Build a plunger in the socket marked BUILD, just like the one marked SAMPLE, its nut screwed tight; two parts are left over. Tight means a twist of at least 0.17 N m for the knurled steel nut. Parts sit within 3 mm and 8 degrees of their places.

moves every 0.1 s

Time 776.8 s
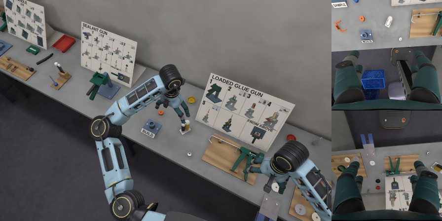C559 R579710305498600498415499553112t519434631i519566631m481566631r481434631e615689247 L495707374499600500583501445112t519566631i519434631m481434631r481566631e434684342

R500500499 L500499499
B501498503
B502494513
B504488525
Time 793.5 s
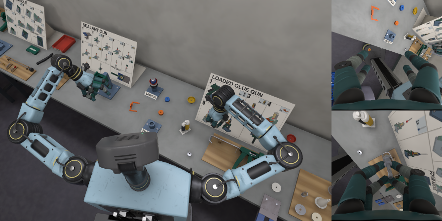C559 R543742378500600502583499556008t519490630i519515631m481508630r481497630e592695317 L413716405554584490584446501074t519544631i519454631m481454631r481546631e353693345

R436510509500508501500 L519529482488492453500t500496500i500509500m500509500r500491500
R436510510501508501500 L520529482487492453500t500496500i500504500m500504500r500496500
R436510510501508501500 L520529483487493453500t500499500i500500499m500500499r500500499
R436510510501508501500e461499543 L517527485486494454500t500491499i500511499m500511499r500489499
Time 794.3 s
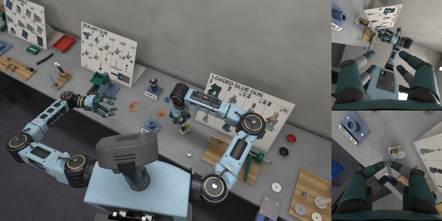C559 R500749387500600502592499540008t519490630i519514631m481508630r481497630e569696347 L424730396599505484510406532051t519534631i519467631m481467631r481533631e347704333

R436511510501508501500
R436514509501508501500e444506524 L501501498499500497500
R437518509501508501500e443505519
R440523509501506501500e443509515
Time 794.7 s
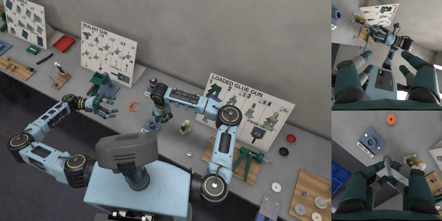C559 R479754392501600502595499531008t519490630i519514631m481508630r481497630e550697356 L424730396599500485505406534059t519538631i519462631m481462631r481538631e348705334

R446529508502504501500 Le501500503
R460534506
R474536504502501501500
R488531502 L502499498
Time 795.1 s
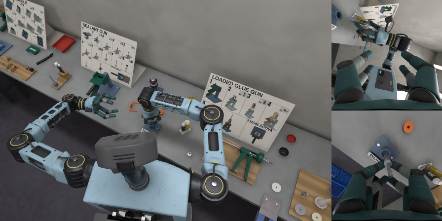C559 R466766394501600502596499529008t519490630i519514631m481508630r481497630e535702360 L424730396599500485505406534059t519538631i519462631m481462631r481538631e348705334

R496524501
R500514500
R501507500t500505498m500486494r500514493
R501499499500500500500t500499503i500502503m500498501r500499501
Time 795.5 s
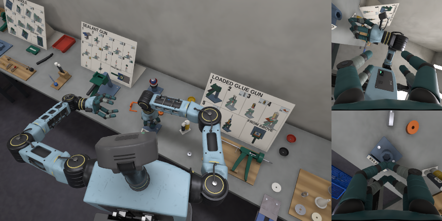C559 R465770395500600503596499529000t519495628i519507628m481508630r481497630e533705359 L424730396599500485506406534059t519538631i519462631m481462631r481538631e348705334

Ri500501503
Rt500501502m500497501
Ri500497501m500496500
Ri500495500
